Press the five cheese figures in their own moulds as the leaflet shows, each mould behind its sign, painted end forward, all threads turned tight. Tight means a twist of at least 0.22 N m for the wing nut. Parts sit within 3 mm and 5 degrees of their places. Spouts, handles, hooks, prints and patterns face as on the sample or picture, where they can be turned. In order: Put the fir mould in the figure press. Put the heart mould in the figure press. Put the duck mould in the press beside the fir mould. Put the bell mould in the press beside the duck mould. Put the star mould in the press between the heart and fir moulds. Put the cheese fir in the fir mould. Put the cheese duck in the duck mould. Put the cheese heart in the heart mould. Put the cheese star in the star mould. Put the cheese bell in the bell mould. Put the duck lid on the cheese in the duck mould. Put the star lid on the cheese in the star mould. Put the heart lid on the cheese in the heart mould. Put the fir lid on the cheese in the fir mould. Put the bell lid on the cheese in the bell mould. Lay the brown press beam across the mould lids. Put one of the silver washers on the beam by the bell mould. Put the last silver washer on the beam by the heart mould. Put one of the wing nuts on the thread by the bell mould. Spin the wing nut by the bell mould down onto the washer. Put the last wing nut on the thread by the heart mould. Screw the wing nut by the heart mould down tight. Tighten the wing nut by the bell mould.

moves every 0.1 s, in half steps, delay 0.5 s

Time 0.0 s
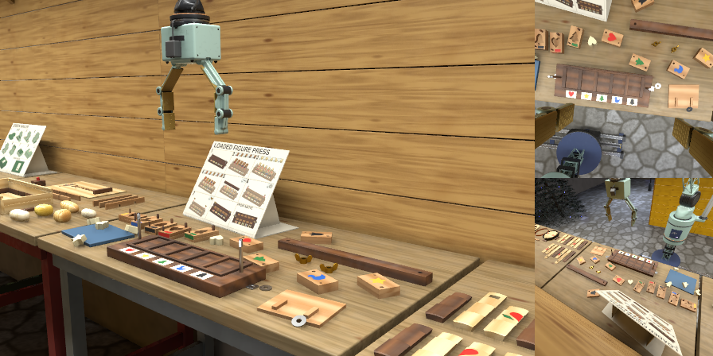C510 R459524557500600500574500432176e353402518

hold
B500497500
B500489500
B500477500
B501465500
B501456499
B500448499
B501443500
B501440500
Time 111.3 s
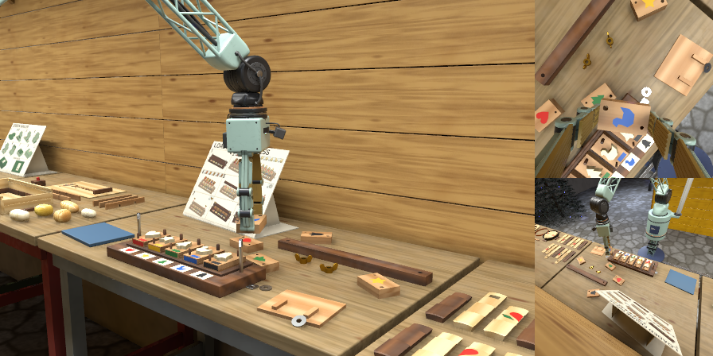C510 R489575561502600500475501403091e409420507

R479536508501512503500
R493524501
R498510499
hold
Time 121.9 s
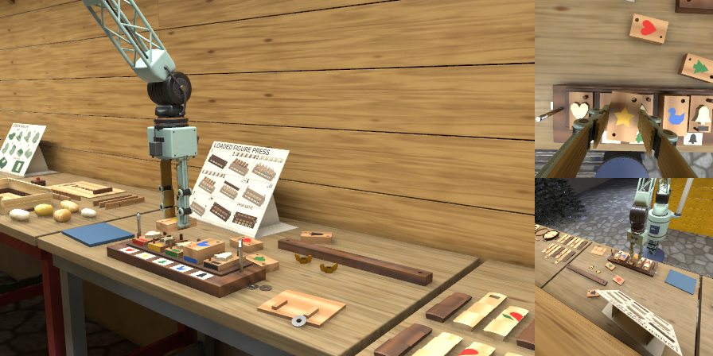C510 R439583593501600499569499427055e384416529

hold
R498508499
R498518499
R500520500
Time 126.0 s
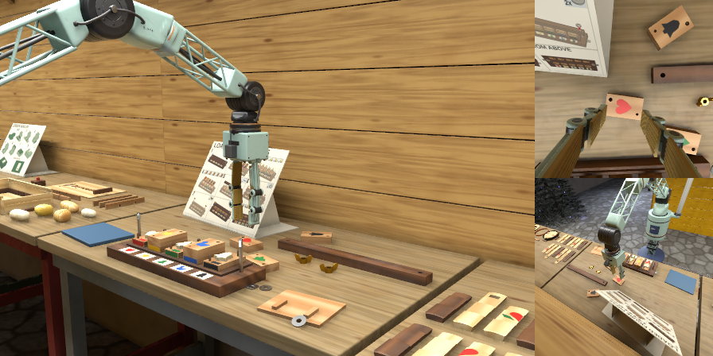C510 R486589621499600499561500421069e411457544

R500522500
R503534499
R502542501
R500544500
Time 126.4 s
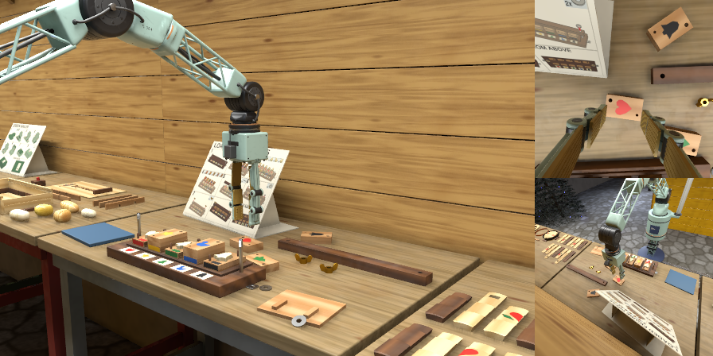C510 R486589621500600500561500421069e411456543

R500542500
R500538500
R500532500
R500526500
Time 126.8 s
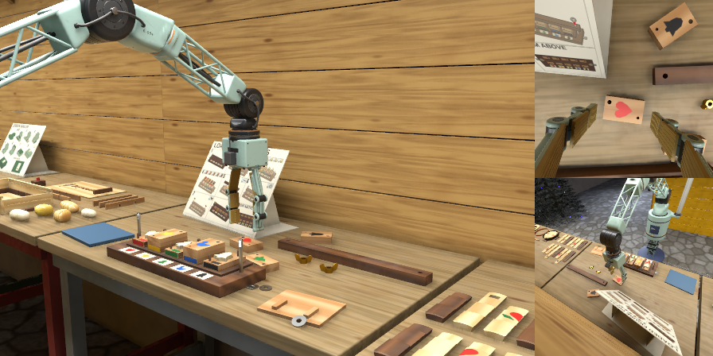C510 R486594621500600500561500421106e411458544

R500518500
R500510500
R500504500
hold
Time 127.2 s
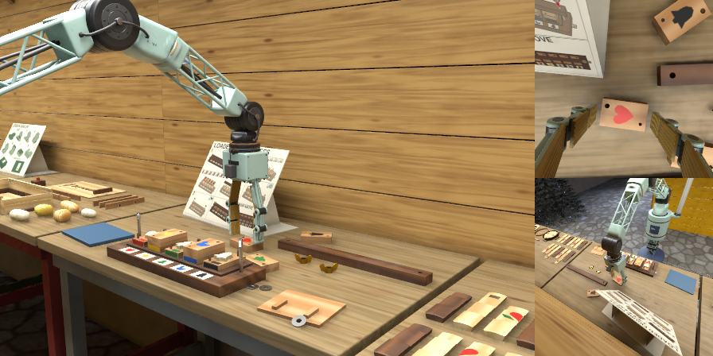C510 R486603621500600500561500421106e413463546

hold
hold
R500500500500500500477
hold
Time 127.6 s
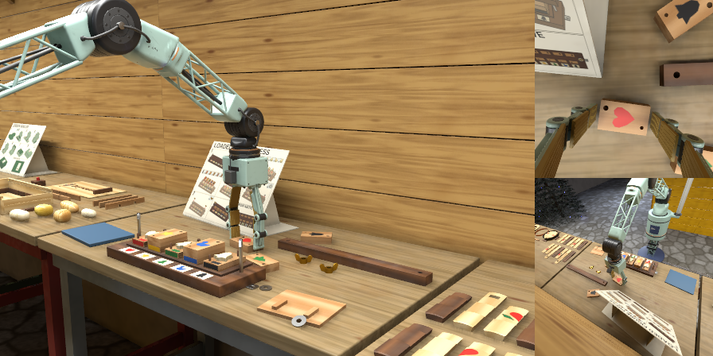C510 R486607621500600500561500421106e414465547

hold
hold
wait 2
R500492500
R498478499
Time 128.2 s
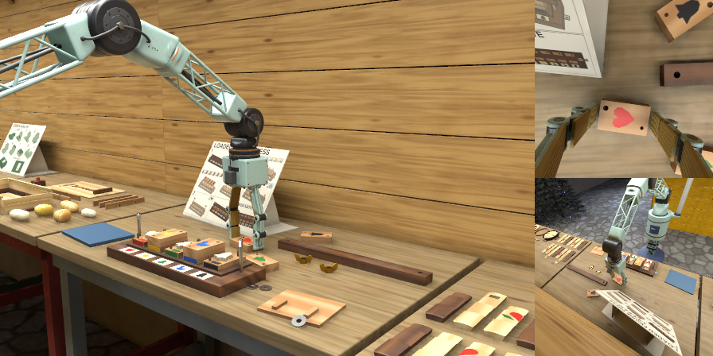C510 R486607621501600500561500421100e414465547

R490452498500506500500
R479424497499514502500
R456410491499526502500
R428420485499542502500
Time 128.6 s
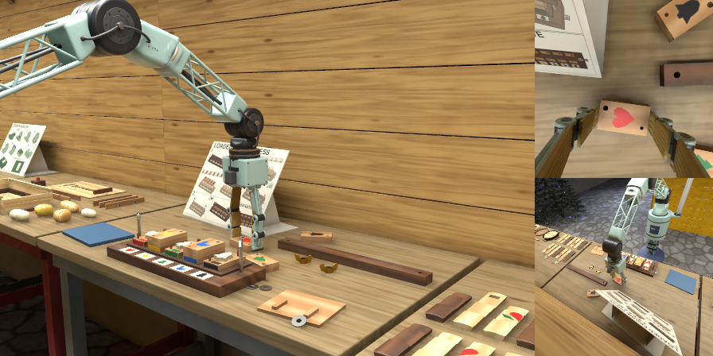C510 R486607621500600500561500421091e414465547

R405440482499554502500
R394462481497560503500
R391482480497564503500
R391494480498564505500
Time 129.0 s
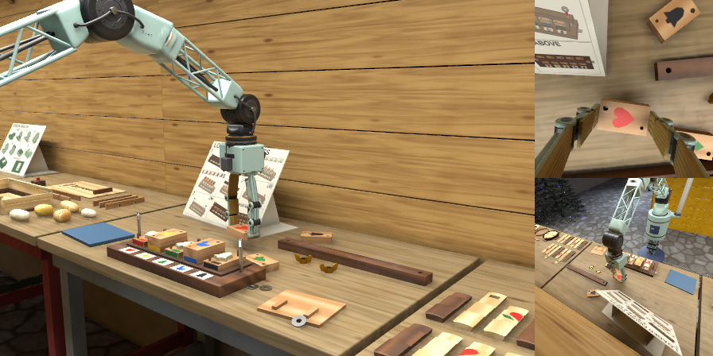C510 R483595620501600500555500416091e411458545

R389496479498564505500
R391498480498566505500
R394500481498562504500
R403504483498556504500
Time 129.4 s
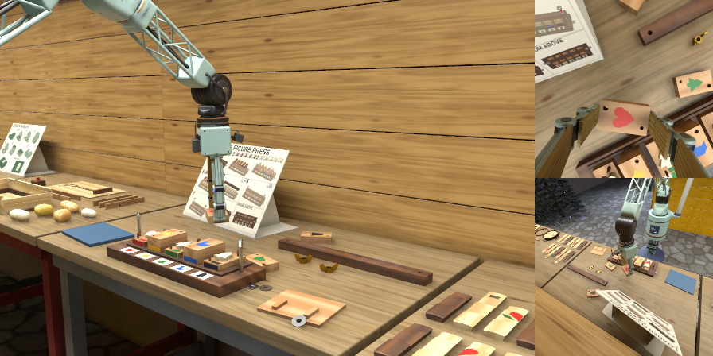C510 R463584616502600501516501401091e398438540

R417508485498548504500
R435510488498538504500
R454512490498528505500
R474514495498516504500
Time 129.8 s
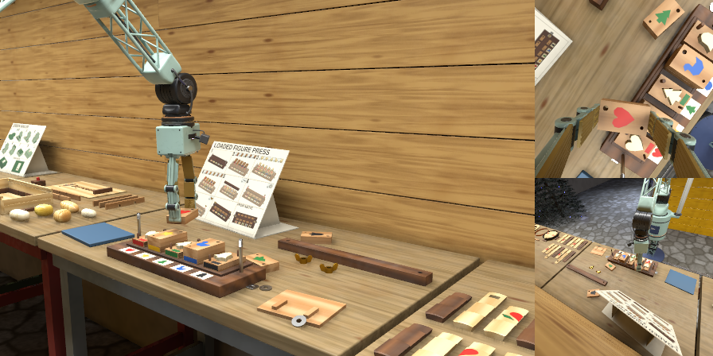C510 R439583612502600501467501406091e385425538

R488512497
R496504500499502502500
hold
hold
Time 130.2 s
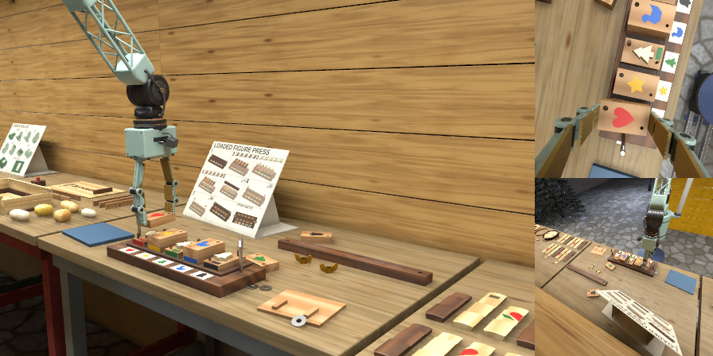C510 R422584609502600501437502422091e375418537

hold
R500508500
R500516500
R500520500
